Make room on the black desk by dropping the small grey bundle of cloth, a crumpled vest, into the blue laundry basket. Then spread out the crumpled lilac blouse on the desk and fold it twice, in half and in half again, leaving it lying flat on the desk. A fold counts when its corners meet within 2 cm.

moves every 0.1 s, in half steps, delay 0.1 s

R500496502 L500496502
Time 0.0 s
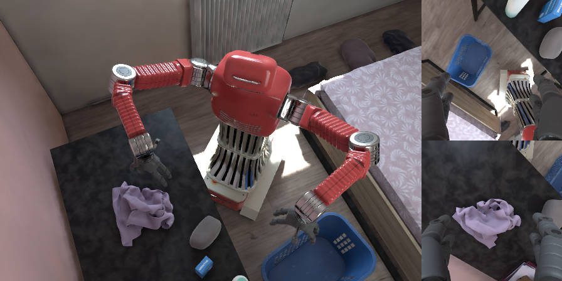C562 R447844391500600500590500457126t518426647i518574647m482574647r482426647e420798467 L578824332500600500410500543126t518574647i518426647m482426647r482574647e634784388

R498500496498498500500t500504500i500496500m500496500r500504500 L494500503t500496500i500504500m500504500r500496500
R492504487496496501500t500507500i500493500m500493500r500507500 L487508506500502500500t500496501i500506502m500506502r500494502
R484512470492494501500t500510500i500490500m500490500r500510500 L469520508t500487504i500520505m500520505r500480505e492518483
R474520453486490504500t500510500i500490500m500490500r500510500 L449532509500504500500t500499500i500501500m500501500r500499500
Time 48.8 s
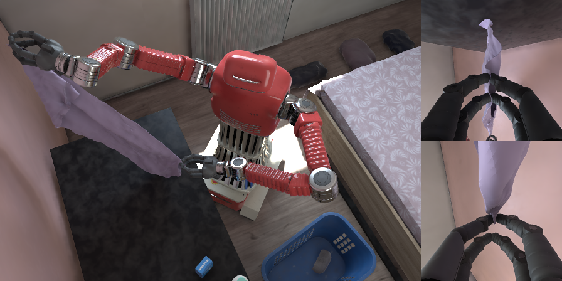C562 R357722445408486537462507408000t519499647i518513647m482505649r482495649e422781487 L478860406406527518479490403000t519500646i518491647m482495647r482505647e605814368

hold
hold
hold
hold
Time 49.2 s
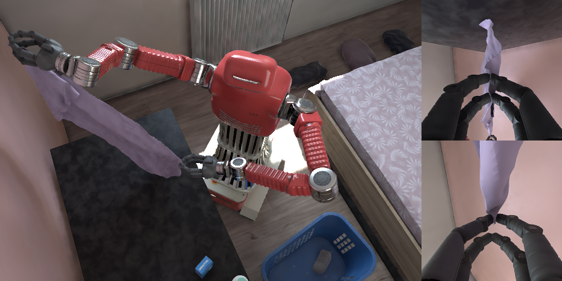C562 R357722445408486537462507408000t519499647i518513647m482505649r482495649e422781487 L478860406406527518479490403000t519500646i518491647m482495647r482505647e605814368

hold
hold
hold
hold
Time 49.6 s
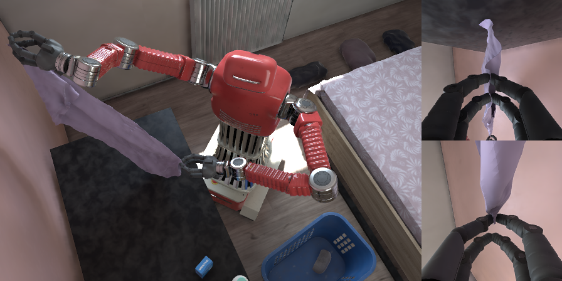C562 R357722445408486537462507408000t519499647i518513647m482505649r482495649e422781487 L478860406406527518479490403000t519500646i518491647m482495647r482505647e605814368

hold
hold
hold
hold
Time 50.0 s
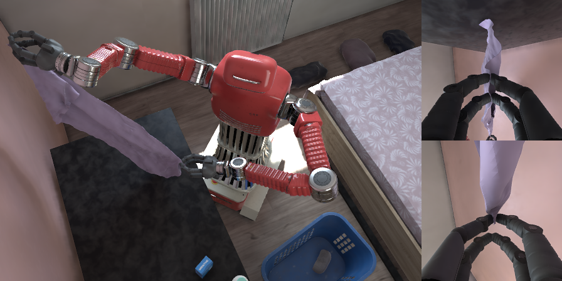C562 R357722445408486537462507408000t519499647i518513647m482505649r482495649e422781487 L478861406406527518479490403000t519500646i518491647m482495647r482505647e605814368

hold
hold
hold
hold
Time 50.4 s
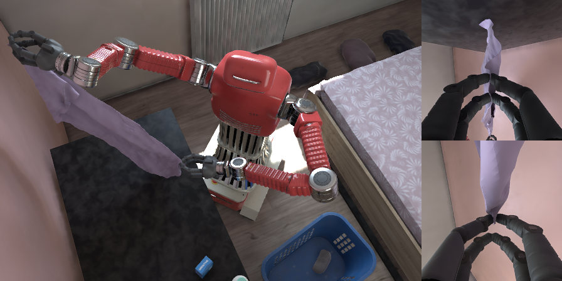C562 R357722445408486537462507408000t519499647i518513647m482505649r482495649e422781487 L478860406406527518479490403000t519500646i518491647m482495647r482505647e605814368

hold
hold
hold
hold
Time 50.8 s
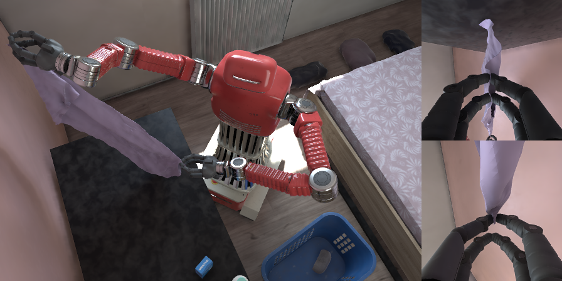C562 R357722445408486537462507408000t519499647i518513647m482505649r482495649e422781487 L478860406406527518479490403000t519500646i518491647m482495647r482505647e605814368

R499502504496498501500 L503494494496498501500
R497508506492498497500 L504492483490496501500
R491520511485496492500 L504486471484494500500
R490528513479492491500 L506478457478492499500
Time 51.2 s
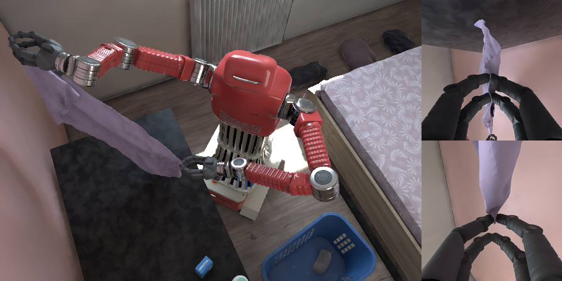C562 R356725446407491536464503407000t519499647i518513647m482505649r482495649e421782487 L479859402405528514481484403000t518500646i518491647m482494647r482505647e606811368

R486536518472490487500 L509474444472490500500
R482542520470492484500 L508472438468488500500e505440522
R482544516468490484500 L510472434466486500500e505442522
R480544519468490484500 L510472436466486498500e503450522
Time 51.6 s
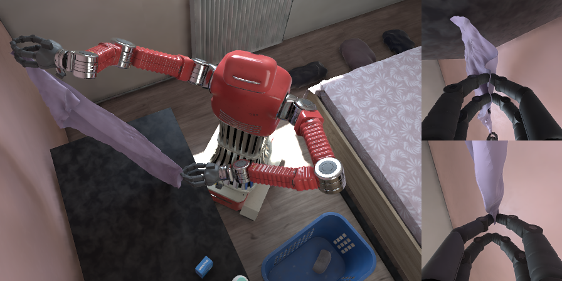C562 R352735449405508529470485406000t519499647i518513647m482505649r482495649e417786491 L481854388404529499489462408000t518500646i518491647m482494647r482504647e608799373

R483544522468490484500 L510472436466486498500e503456520
R484544520468492486500 L508474438467488498500e498462518
R482546518468492484500 L508474436467488498500e494462519
R480550519469490482500 L507472432466486498500e492464519
